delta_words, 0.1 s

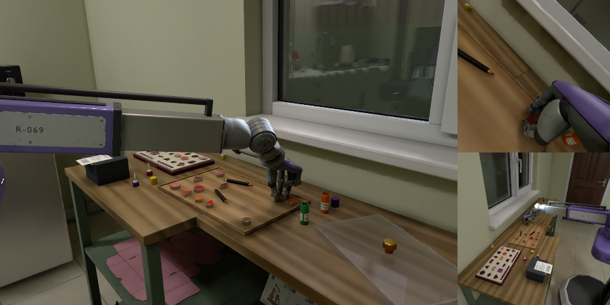R 131 403 905, 2 100 2, 65 -3 76, 18, tips 15 28 122, 24 56 122, 7 66 123, -9 31 76, -18 32 68. Base. Camera 429, -1 29 96, 100 3 0

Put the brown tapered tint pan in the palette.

R left 1 up 9 tipaway 0 close 15t501503499i500499500m500499500r500500500l501500501
